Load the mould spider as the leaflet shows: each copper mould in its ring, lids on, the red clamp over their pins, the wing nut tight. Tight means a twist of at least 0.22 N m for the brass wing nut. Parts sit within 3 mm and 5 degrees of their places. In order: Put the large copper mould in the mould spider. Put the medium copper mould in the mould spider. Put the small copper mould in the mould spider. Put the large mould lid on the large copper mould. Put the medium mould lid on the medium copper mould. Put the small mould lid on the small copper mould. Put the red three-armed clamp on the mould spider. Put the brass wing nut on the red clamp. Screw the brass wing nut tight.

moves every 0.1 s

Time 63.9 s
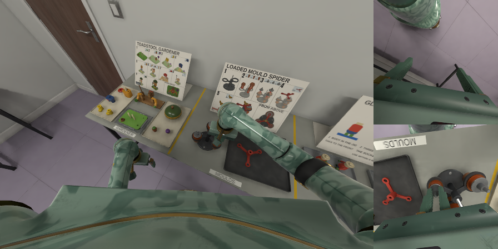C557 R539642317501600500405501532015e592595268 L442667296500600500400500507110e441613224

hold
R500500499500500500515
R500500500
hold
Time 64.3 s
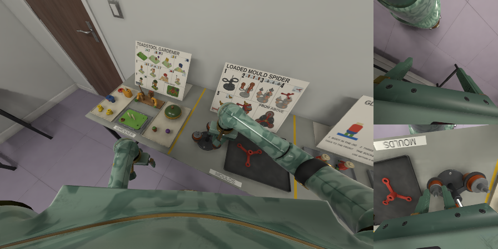C557 R539642317501600500405501532030e592595268 L442667296500600500400500507110e441613224

hold
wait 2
R500498500
R500491500
R502483499500500500522
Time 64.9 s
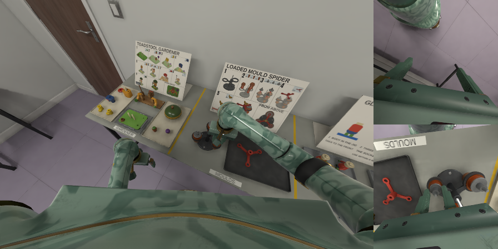C557 R539641317500600500405500532030e592595268 L442667296500600500400500507110e441613224

R508476498e510491505
R517474497e517488502
R532482496e526488492
R544495494
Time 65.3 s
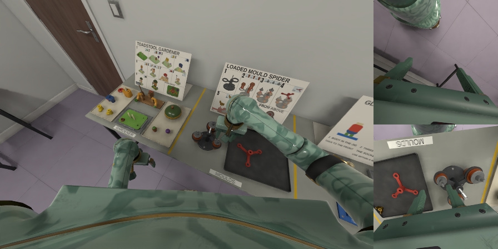C557 R547631315500600500405500532052e599590268 L442667296500600500400500507110e441613223

R548509492
R548519491
R547523491e521500465
R546524491e519499466
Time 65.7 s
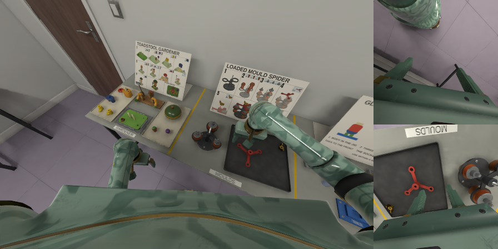C557 R567638312500600500405500532052e611589255 L442667296500600500400500507110e441613224

R544525491e516497470
R541526492
R529524494
R516521497
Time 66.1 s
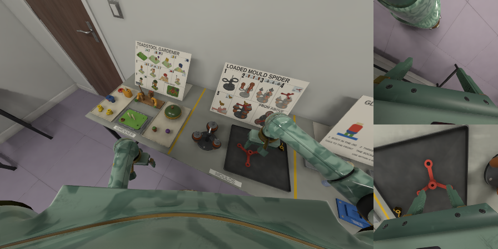C557 R583648308500600500405500532052e616588244 L442667296500600500400500507110e441613224

R506514499
R501506499
hold
R499500500
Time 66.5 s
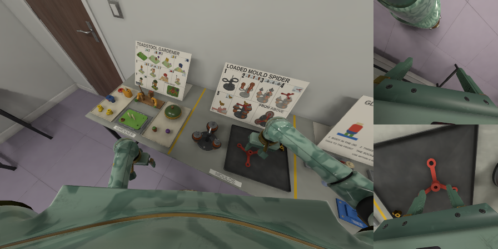C557 R585652308500600500405500532052e615589243 L442667296500600500400500507110e441613224

hold
R500500500
hold
hold
R500506500
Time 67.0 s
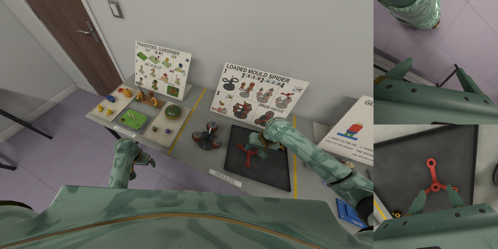C557 R585652308500600500405500532052e615589243 L442667296500600500400500507110e441613224

R500512500
R500516500500500501500
R501516500
R500514500
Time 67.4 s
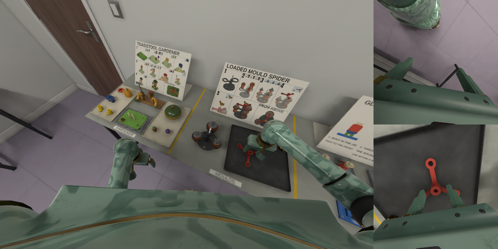C557 R585659308500600500405500532052e613591243 L442667296500600500400500507110e441613224

R500510500
R500505500
hold
hold
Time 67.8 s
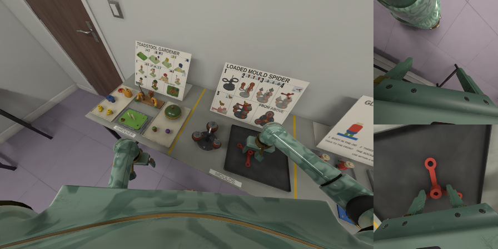C557 R585661308500600500405500532052e612592242 L442667296500600500400500507110e441613224

R500500499500500500460
R500500499500500500460
R500500500500500500460
R500500500500500500475
hold
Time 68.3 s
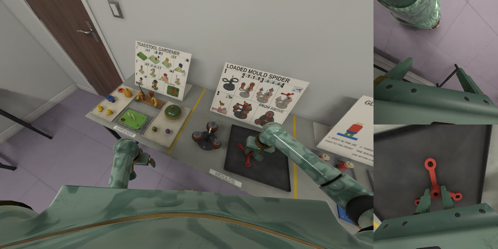C557 R585662308500600500405500532025e612592242 L442667296500600500400500507110e441613224

hold
R499491500
R497481501500499500500
R489470505501494500500
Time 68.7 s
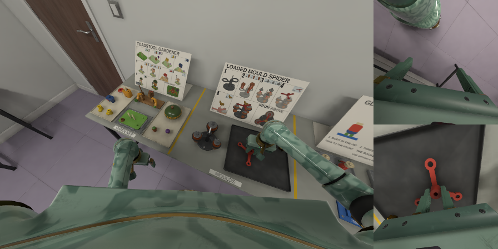C557 R584657308500600500405500531025e613591243 L442667296500600500400500507110e441613224

R479463508500489500500
R473459511500485499500
R471459512500483500500e493497525
R471462512500482500500
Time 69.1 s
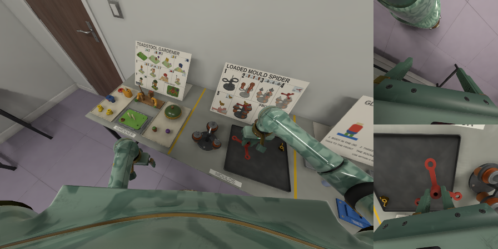C557 R573640313500600500400500509025e613589251 L442667296500600500400500507110e441613223

R471464512500482500500
R471465511500481500500
R470467511500481500500
R469470512500482500500
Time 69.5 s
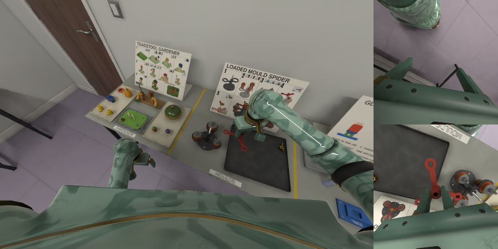C557 R560626318500600500402500482025e609585263 L442667296500600500400500507110e441613224

R467471512500482500500
R464474513500481500500e478492532
R461478514500481500500e472494532
R456487515500483500500e465498529
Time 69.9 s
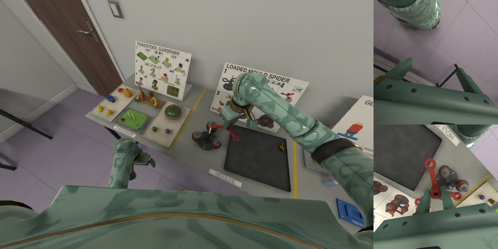C557 R545616324500600500410500456025e600581278 L442667296500600500400500507110e441613223

R455497515501484501500e464499525
R463507513501487501500e470501516
R474514509501491501500
R487515504
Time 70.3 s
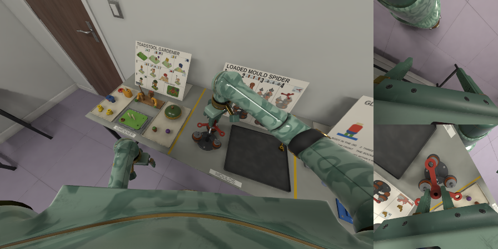C557 R531620329500600500419500441025e586582285 L442667296500600500400500507110e441613223

R496513500
R501507499
R501503500
hold
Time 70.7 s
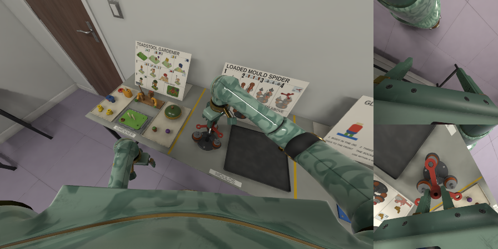C557 R531623330499600501419500441025e585585284 L442667296500600500400500507110e441613224

hold
hold
R501503498499500499500
R501508497
R500508499499499499500
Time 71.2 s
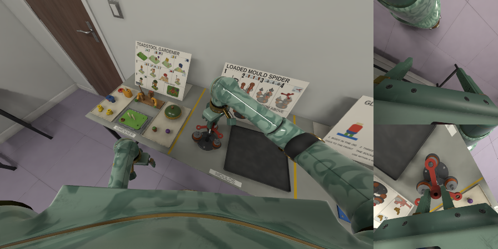C557 R531625329500600500419500441025e584586284 L442667296500600500400500507110e441613224

R500506500
R500504501500500500500
R499505501
R500508500
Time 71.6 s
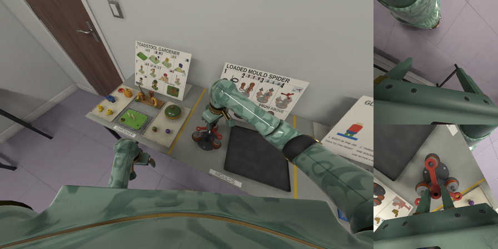C557 R531628329500600499420500441025e583587283 L442667296500600500400500507110e441613224

R500511499
R500513499
R500513500
R500512500
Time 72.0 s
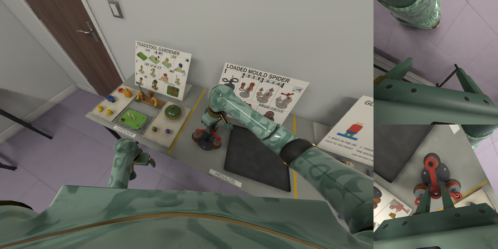C557 R531634329501600499419500441025e582590281 L442667296500600500400500507110e441613224

R500509500e496508494
R500505500e497506496
hold
hold
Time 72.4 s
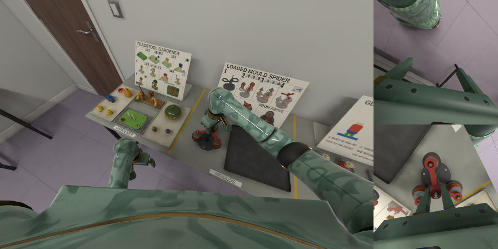C557 R531636329500600499420500441025e581592279 L442667296500600500400500507110e441613223

R500500500500500500515
hold
hold
R500499499
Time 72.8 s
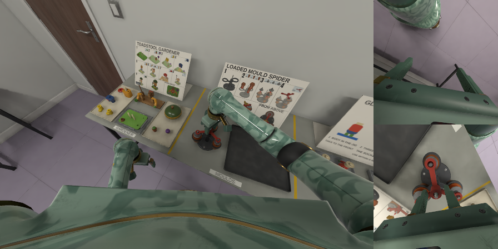C557 R531636329500600499420500441040e581592279 L442667296500600500400500507110e441613223

hold
hold
R500498500500500500490
R500491500
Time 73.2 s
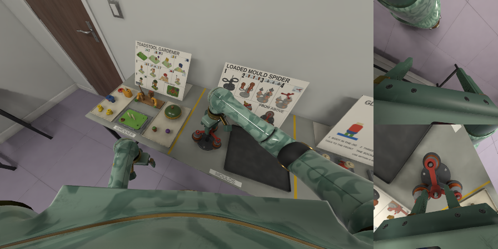C557 R531635329500600499419500441030e581591279 L442667296500600500400500507110e441613224

R503484499
R518485493500502500500
R535490488500504500500
R547495485500507500500
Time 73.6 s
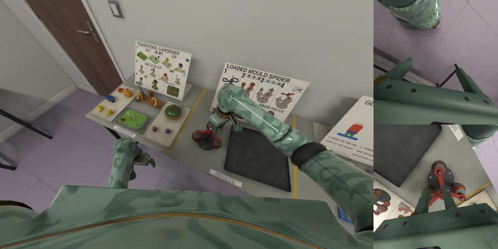C557 R540630326500600500417500444030e589589278 L442667296500600500400500507110e441613223

R551497486500511500500e540496474
R553501488500514500500e537496471
R552504491500516500500e534495472
R553508495500517500500e529494473
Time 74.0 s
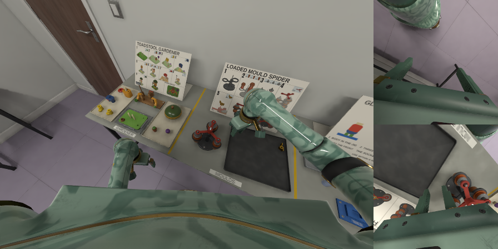C557 R563631321500600501407500463030e605587266 L442667296500600500400500507110e441613224

R553512499499518500500e524495475
R551514501499518500500e519495478
R550516501500518500500e515496480
R550517501500518499500
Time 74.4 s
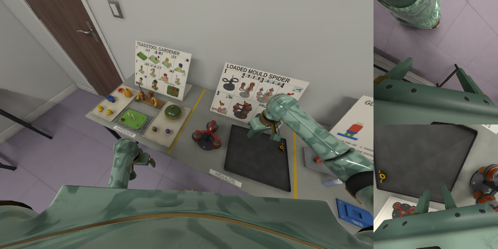C557 R585637321499600500401499489030e614585256 L442667296500600500400500507110e441613223

R549518500500518499500
R549517498500517500500
R550516496500517500500
R551515494501516499500
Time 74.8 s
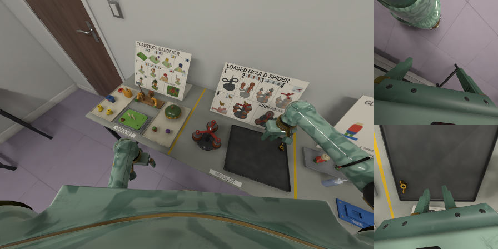C557 R606645320500600499401500514030e618582250 L442667296500600500400500507110e441613224

R551515493501515499500
R550513492500513500500
R546512491500510500500
R537510492500506499500
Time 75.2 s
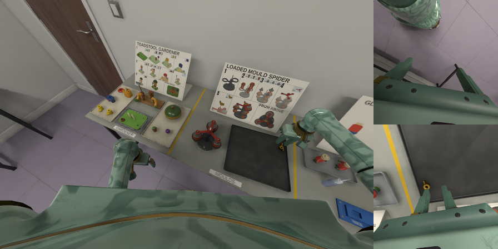C557 R626650316500600500405500531030e621580246 L442667296500600500400500507110e441613224

R527507494
R514505497
R504503499
R499502500
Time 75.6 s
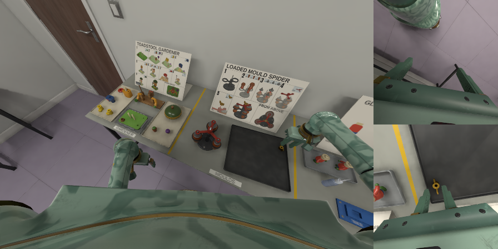C557 R632652315500600500405500532030e622580245 L442667296500600500400500507110e441613224

hold
hold
hold
R500507500500499500500
R500514501501498500500
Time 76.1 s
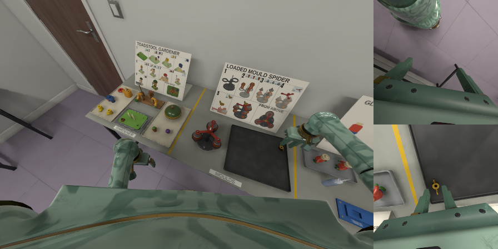C557 R632654315500600500405500532030e621580246 L442667296500600500400500507110e441613224

R500519502
R500520501500499500500
R500517500
R500512500
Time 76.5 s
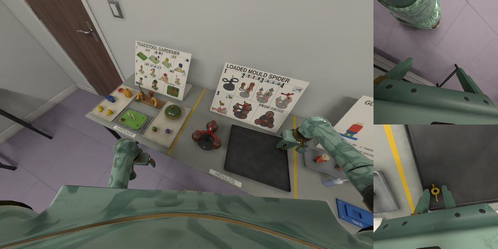C557 R632662315500600500405500530030e618584248 L442667296500600500400500507110e441613224

R500507499
hold
R500500500
hold
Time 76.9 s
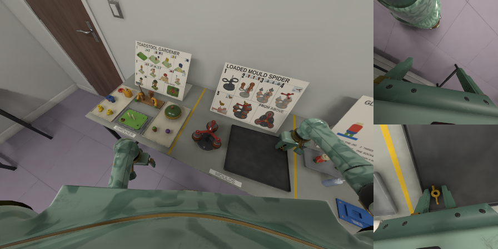C557 R632664315500600500405500530030e617585248 L442667296500600500400500507110e441613224

R500500500500500500470
hold
hold
hold
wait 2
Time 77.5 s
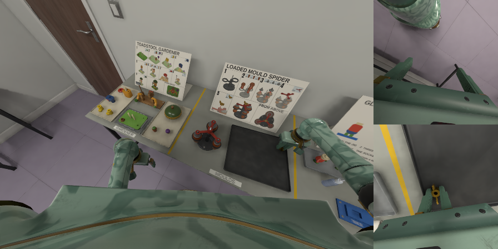C557 R632664315500600500405500530019e617585248 L442667296500600500400500507110e441613224

R499491500
R495482500500498500500e505497494
R482476503500493500500
R468475506500489501500
